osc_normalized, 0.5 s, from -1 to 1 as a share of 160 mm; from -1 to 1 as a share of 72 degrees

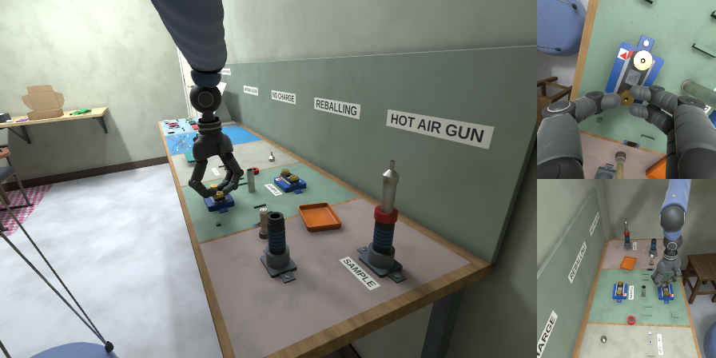R 673 -159 45, 0 0 -100, 98 20 0, 13, tips 0 -20 159, 15 14 161, -15 15 161. Base. Camera 465 -853 383, 43 81 -39, 87 -49 -6

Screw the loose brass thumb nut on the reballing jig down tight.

[-0.003, 0.002, 0.000, 0.005, -0.001, -0.240, 1.00, 0.000, 0.000, 0.000, 0.000, -0.006, -0.009, 0.000, 0.000, 0.000, 0.000, 0.000, 0.000]
